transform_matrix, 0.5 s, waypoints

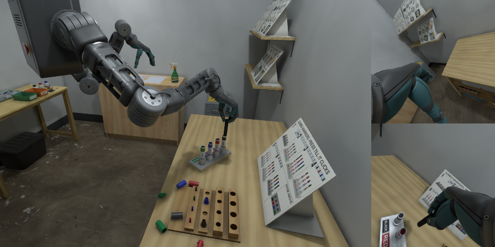R 549 -479 249, 0 -1 -100, 72 -69 0, 8, tips 15 34 124, 24 58 125, 6 58 126, -10 43 56. L 454 70 420, 0 0 -100, -100 0 0, 96, tips 15 12 123, 21 -106 124, 4 -106 125, -13 -107 122. Camera -189 -1026 669, 59 67 -44, 76 -65 2
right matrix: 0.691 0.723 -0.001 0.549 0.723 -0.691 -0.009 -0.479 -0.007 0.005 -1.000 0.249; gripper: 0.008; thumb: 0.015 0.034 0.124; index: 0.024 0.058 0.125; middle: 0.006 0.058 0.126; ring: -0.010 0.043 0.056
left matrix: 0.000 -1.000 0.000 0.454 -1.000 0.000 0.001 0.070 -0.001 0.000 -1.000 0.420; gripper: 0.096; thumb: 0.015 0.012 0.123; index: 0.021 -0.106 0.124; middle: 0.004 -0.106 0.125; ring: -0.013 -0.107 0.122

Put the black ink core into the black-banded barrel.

right matrix: 0.589 0.808 0.005 0.605 0.808 -0.589 -0.011 -0.435 -0.006 0.011 -1.000 0.227; gripper: 0.000; thumb: 0.015 0.045 0.121; index: 0.023 0.053 0.123; middle: 0.006 0.051 0.123; ring: -0.010 0.042 0.057
left matrix: 0.001 -1.000 0.000 0.454 -1.000 -0.001 0.000 0.070 0.000 0.000 -1.000 0.420
